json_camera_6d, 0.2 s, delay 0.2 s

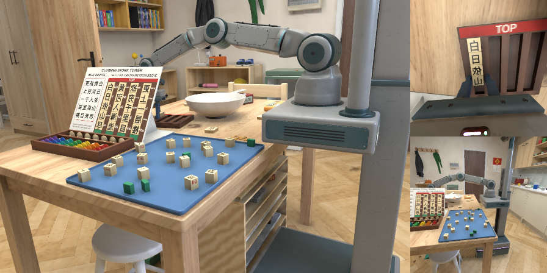R -233 -93 1410, 4 96 29, 94 6 -32, 31. Base. Camera 334, -5 -96 -28
{"arm": {"position": [-0.233, -0.093, 1.410], "rotation": [0.327, -0.282, 0.902, 0.944, 0.060, -0.324], "gripper": 0.031}, "base": [0.000, 0.000, 0.000]}

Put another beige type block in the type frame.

{"arm": {"position": [-0.232, -0.119, 1.400], "rotation": [0.351, -0.281, 0.893, 0.935, 0.066, -0.347], "gripper": 0.031}, "base": [0.000, 0.000, 0.000]}
